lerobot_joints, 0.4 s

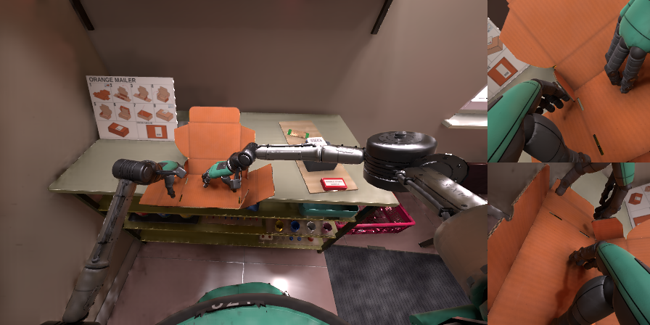R joints 76 27 -101 83 87 -32 -17, 481 34 15, 2 3 -100, 33 94 3, 96, tips 15 -12 123, 21 106 124, 4 106 125, -13 107 121, -28 105 102. L joints 10 16 -10 112 14 -79 8, 485 189 56, -1 1 -100, -99 14 1, 82, tips 15 1 125, 21 -99 125, 4 -94 126, -12 -95 122, -27 -94 107. Torso joints 313. Base. Head -7 44. Camera 104 -13 549, 68 -9 -73, -12 -99 0
{"right_j1.pos": 75.8, "right_j2.pos": 26.5, "right_j3.pos": -101.3, "right_j4.pos": 83.4, "right_j5.pos": 86.8, "right_j6.pos": -31.9, "right_j7.pos": -17.4, "right_grip.pos": 100, "right_thumb_x.pos": 14.9, "right_thumb_y.pos": -12.2, "right_thumb_z.pos": 123.0, "right_index_x.pos": 20.9, "right_index_y.pos": 105.7, "right_index_z.pos": 124.2, "right_middle_x.pos": 4.0, "right_middle_y.pos": 106.2, "right_middle_z.pos": 125.0, "right_ring_x.pos": -12.7, "right_ring_y.pos": 106.7, "right_ring_z.pos": 121.2, "right_little_x.pos": -28.1, "right_little_y.pos": 104.6, "right_little_z.pos": 102.1, "left_j1.pos": 9.9, "left_j2.pos": 16.3, "left_j3.pos": -9.9, "left_j4.pos": 112.2, "left_j5.pos": 13.7, "left_j6.pos": -78.8, "left_j7.pos": 7.7, "left_grip.pos": 86, "left_thumb_x.pos": 15.3, "left_thumb_y.pos": 0.6, "left_thumb_z.pos": 124.7, "left_index_x.pos": 21.2, "left_index_y.pos": -98.6, "left_index_z.pos": 124.5, "left_middle_x.pos": 4.2, "left_middle_y.pos": -94.4, "left_middle_z.pos": 125.5, "left_ring_x.pos": -12.5, "left_ring_y.pos": -95.0, "left_ring_z.pos": 121.6, "left_little_x.pos": -27.2, "left_little_y.pos": -94.1, "left_little_z.pos": 107.4, "t1.pos": 313.0, "forward.pos": 0.0, "left.pos": 0.0, "turn_left.pos": 0.0, "pan.pos": -6.9, "tilt.pos": 43.5}

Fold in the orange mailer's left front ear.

{"right_j1.pos": 75.3, "right_j2.pos": 24.5, "right_j3.pos": -102.1, "right_j4.pos": 80.5, "right_j5.pos": 87.4, "right_j6.pos": -33.8, "right_j7.pos": -17.8, "right_grip.pos": 100, "right_thumb_x.pos": 15.8, "right_thumb_y.pos": -10.3, "right_thumb_z.pos": 123.9, "right_index_x.pos": 20.9, "right_index_y.pos": 105.8, "right_index_z.pos": 124.3, "right_middle_x.pos": 1.9, "right_middle_y.pos": 111.9, "right_middle_z.pos": 126.1, "right_ring_x.pos": -12.6, "right_ring_y.pos": 106.3, "right_ring_z.pos": 122.0, "right_little_x.pos": -28.5, "right_little_y.pos": 104.5, "right_little_z.pos": 102.4, "left_j1.pos": 6.8, "left_j2.pos": 22.4, "left_j3.pos": 1.1, "left_j4.pos": 114.4, "left_j5.pos": 21.8, "left_j6.pos": -80.2, "left_j7.pos": 4.6, "left_grip.pos": 85, "left_thumb_x.pos": 15.4, "left_thumb_y.pos": 1.0, "left_thumb_z.pos": 124.6, "left_index_x.pos": 21.4, "left_index_y.pos": -94.9, "left_index_z.pos": 125.5, "left_middle_x.pos": 4.2, "left_middle_y.pos": -94.7, "left_middle_z.pos": 125.5, "left_ring_x.pos": -12.4, "left_ring_y.pos": -95.2, "left_ring_z.pos": 121.6, "left_little_x.pos": -27.3, "left_little_y.pos": -94.8, "left_little_z.pos": 107.2, "t1.pos": 312.3, "forward.pos": 0.0, "left.pos": 0.0, "turn_left.pos": 0.0, "pan.pos": -6.9, "tilt.pos": 43.5}
